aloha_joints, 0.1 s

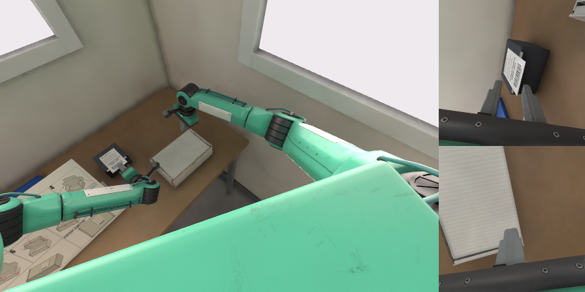R joints 52 13 -62 61 56 -72 -79, 703 -43 956, 10 24 -97, 87 44 20, 0. L joints 54 27 -114 86 -10 -94 42, 602 248 910, 80 51 -32, -27 -17 -95, 32. Torso joints 876. Base. Camera 123 -21 1653, 52 -18 -84, -32 -95 0
[0.939, 0.480, -1.983, 1.494, -0.177, -1.643, 0.736, 0.29, 0.908, 0.220, -1.082, 1.061, 0.985, -1.259, -1.374, 0.00, 0.876, 0.000, 0.000, 0.000]

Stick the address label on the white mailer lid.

[0.934, 0.476, -1.993, 1.480, -0.188, -1.637, 0.732, 0.29, 0.907, 0.220, -1.082, 1.061, 0.985, -1.259, -1.374, 0.00, 0.876, 0.000, 0.000, 0.000]
